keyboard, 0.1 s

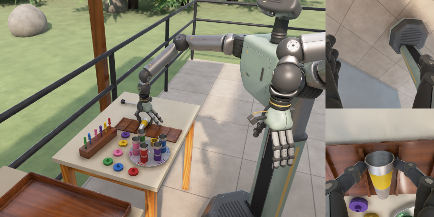R -98 940 1463, 0 100 0, 94 0 -33, 42, tips 0 -31 145, 23 102 129, 0 29 147, -23 102 129. L 337 537 698, 0 100 0, -24 0 97, 126, tips 0 76 145, 23 -74 147, 0 -74 147, -23 -74 147. Base. Camera 974, 1 50 87, 100 -1 0

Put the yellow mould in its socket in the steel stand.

R> x10 thumb 0 1 0 middle 0 -3 0
